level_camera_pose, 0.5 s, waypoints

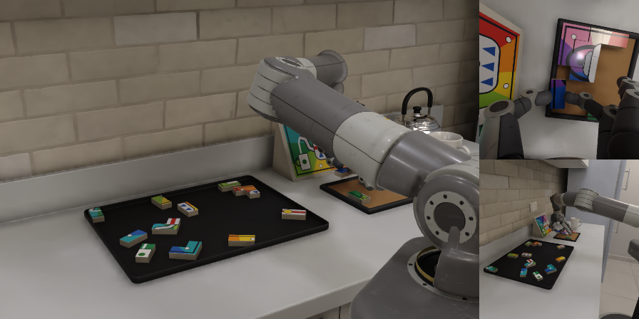R 273 514 1387, 25 96 13, 57 -4 -82, 19, tips 0 -24 158, 30 110 168, 0 18 160, -30 110 169. Base. Camera 562, 0 33 94, 100 1 0
R568628597525596513557496418019t500500500i500500500m500500500r500500500 B500500500

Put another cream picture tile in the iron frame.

R575630599526596511549496413004t500501500m500497499
